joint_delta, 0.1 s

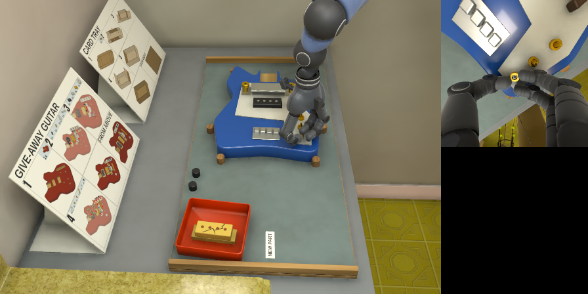R joints 125 38 -126 120 -65 17 -71, 660 -208 61, -1 1 -100, -52 -85 0, 6, tips 0 -17 158, 15 15 160, -15 9 159. Torso joints 550. Base. Camera 490 762 911, 29 -68 -67, -93 -35 -5

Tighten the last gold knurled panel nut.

R489501515498487494729494t500503498i500495498m500498500 B500500500
